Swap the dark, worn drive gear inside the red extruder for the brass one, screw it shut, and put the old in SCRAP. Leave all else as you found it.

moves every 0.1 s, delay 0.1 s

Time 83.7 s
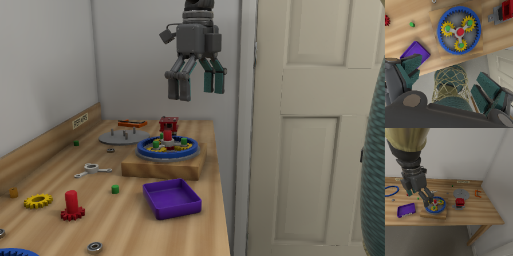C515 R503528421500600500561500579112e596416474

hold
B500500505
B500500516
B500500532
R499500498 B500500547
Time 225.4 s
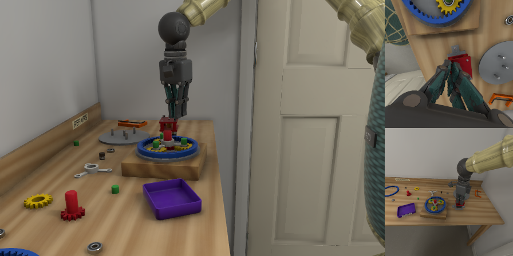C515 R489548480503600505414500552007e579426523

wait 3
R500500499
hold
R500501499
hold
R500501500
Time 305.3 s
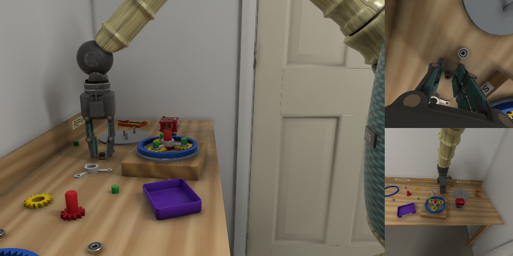C515 R440567451500600500599500515028e529428459

hold
hold
hold
hold
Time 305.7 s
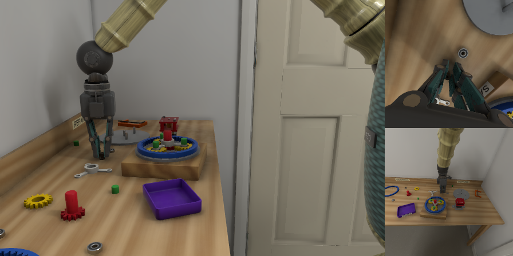C515 R440567451500600500599500515013e529428459

hold
R500490499
R500479499
R501466499
R502459498500499500500e519481504
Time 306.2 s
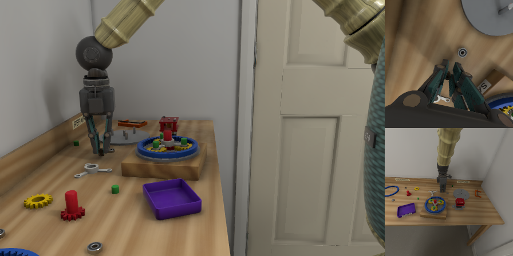C515 R440561450500600500599500515013e533424458

R509460488500497500500
R519467477500494500500
R528481464500492500500
R534493456500490500500
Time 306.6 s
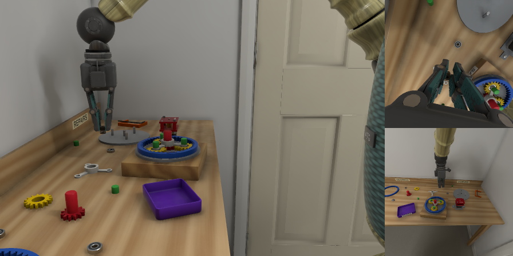C515 R444547446499600500598500519013e540416457

R536500454500489499500e517485484
R536500453499488499500
R537500453499488499500
R537500453500489499500
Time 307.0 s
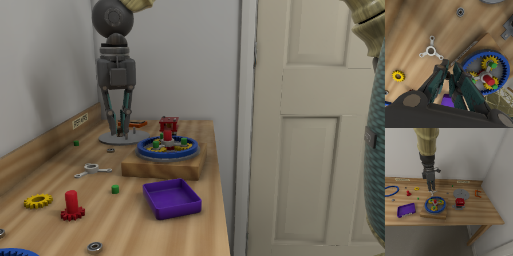C515 R459545426499600500594500535013e548409449

R536500453500489499500
R536500453499489500500e514490484
R537501453499489500500e513491486
R535501455499489500500
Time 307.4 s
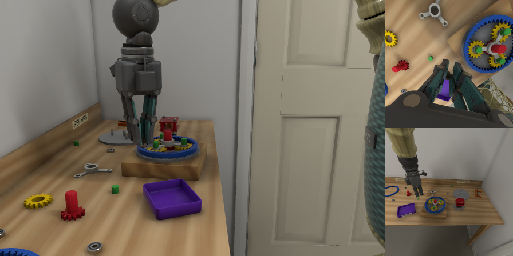C515 R475545406500600501587500550013e555404440

R531507460500490499500
R525514467500492499500
R515522480499495499500
R505525493
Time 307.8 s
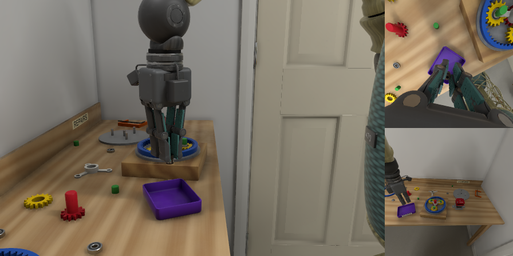C515 R489548389500600501579500562013e559402430

R500521499
R499514500
hold
hold
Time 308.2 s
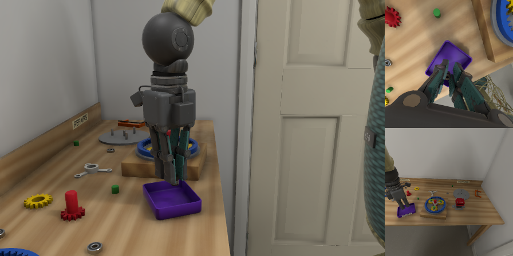C515 R490557387500600500578500563013e554405428

R500500501
hold
R500501500
R500507498
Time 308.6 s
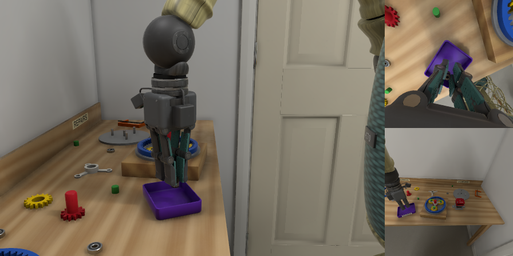C515 R490558387500600500578500563013e553405427

R499514497
R499517498
R500515499e490507496
R501512500e492506498
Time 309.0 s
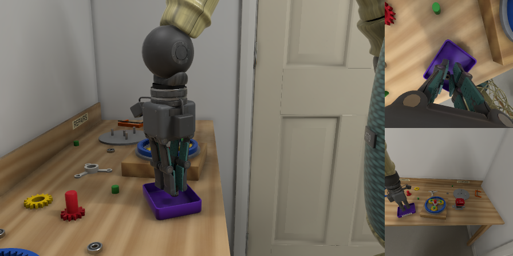C515 R490562386500600500578500563013e550408425

R500508500e495504498
R500504499e498502498
Re500500499
hold
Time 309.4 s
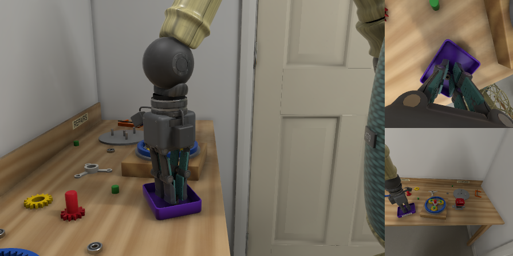C515 R490566386500600500578500563013e548410424

hold
R500500500500500500510
hold
hold
hold
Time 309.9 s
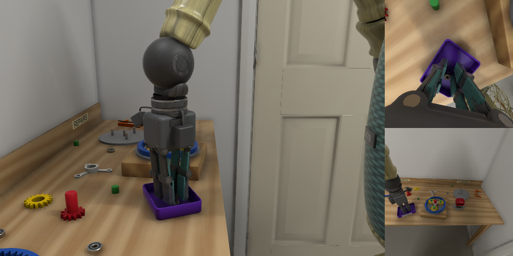C515 R490566386500600500578500563024e548410424

hold
hold
R500493500
R500484500
R501471500
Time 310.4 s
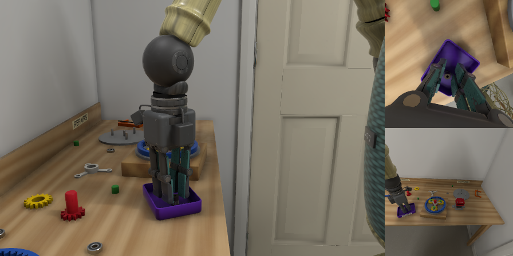C515 R490563386500600500578500563023e550408425

R501463500e522483513
R500461500e523484515
R500464500e521486514
R500469500e518489511
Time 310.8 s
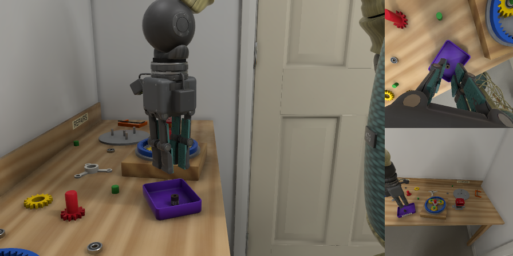C515 R490547386500600500578500563023e560401431

R500476500e513491508
R500483499e509494505
R500489499e506497504
R500495500e503499502
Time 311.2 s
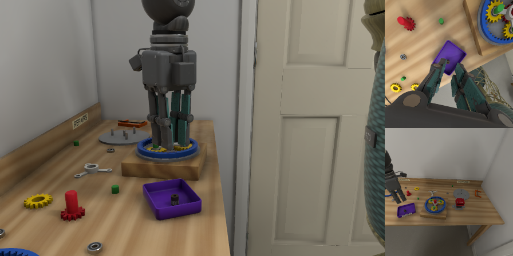C515 R490539386500600500578500563023e564399433

Re501499500
R500500500
hold
hold
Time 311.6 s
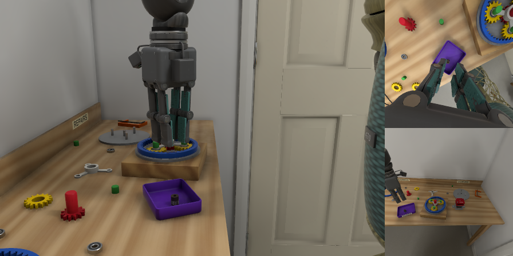C515 R490539386500600500578500563023e564398433

hold
hold
hold
hold
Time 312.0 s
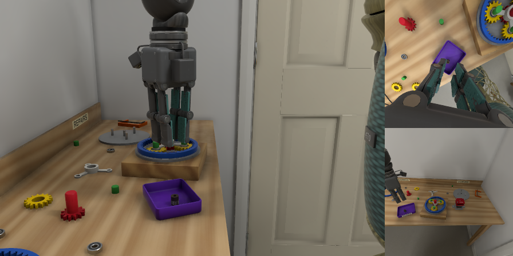C515 R490539386500600500578500563023e564398433

hold
hold
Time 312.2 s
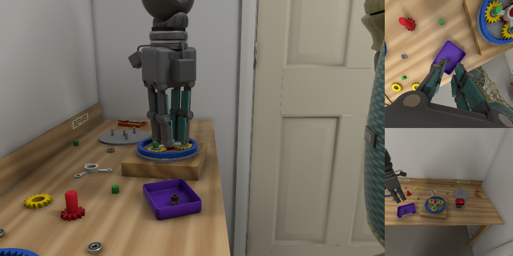C515 R490539386500600500578500563023e564398433

hold
hold
hold
hold
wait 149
done
